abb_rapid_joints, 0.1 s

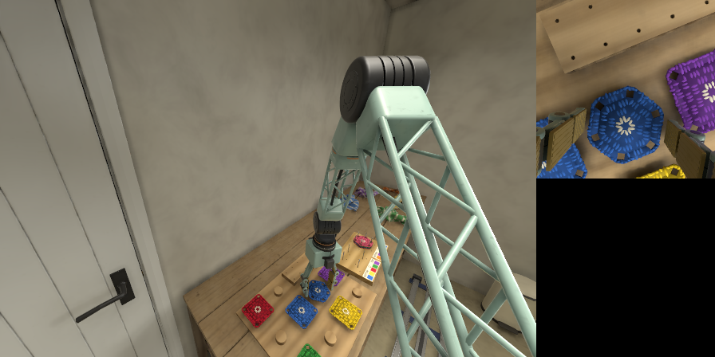R joints 1 38 123 0 19 -15, 656 -13 45, 0 0 -100, 25 -97 0, 110. Torso joints 125. Base. Camera 73 210 776, 94 0 -34, 0 -100 0
MoveAbsJ [1.2,38.2,123.5,-0.4,18.5,-15.2], vmax, fine, tool0;
g_MoveTo 109.7;
Set_torso [125.0];
Set_base [0.0,0.0,0.0];

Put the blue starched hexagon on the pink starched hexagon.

g_MoveTo 92.7;
